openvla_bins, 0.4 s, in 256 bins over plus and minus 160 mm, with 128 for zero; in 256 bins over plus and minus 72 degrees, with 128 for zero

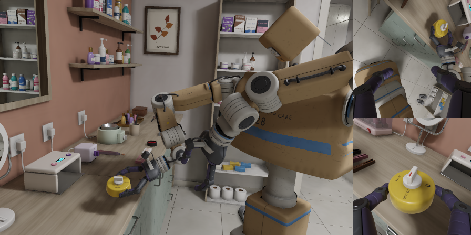R -197 238 928, -89 42 -19, -38 -43 82, 75, tips 0 -46 146, 0 45 146. L 41 153 730, -42 70 58, -39 -71 59, 71, tips 0 44 146, 0 -44 146. Camera 524, 5 -98 -21

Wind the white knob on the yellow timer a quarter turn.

79 134 164 112 151 134 122 128 128 128 128 128 128 128 128 128 128 128 128 145 128 128 128 128 128 128
